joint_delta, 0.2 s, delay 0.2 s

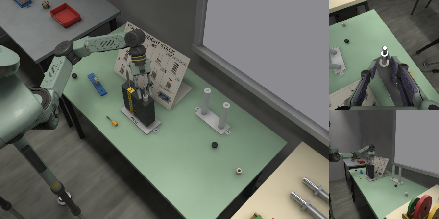R joints -45 86 68 104 59 94 55, 638 -151 243, -28 -49 -83, -87 50 0, 37. Torso joints 620. Base. Camera 86 -882 1418, 39 42 -82, 73 -69 -1

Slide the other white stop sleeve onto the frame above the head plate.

R531549489413503531509507 B500500500
